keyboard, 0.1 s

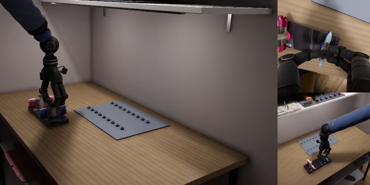R -361 456 1281, 0 100 0, 76 0 -65, 16, tips 0 -20 158, 15 18 159, -15 18 160. Base. Camera 534, 1 29 96, 100 -3 0

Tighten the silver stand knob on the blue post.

> e11 x16
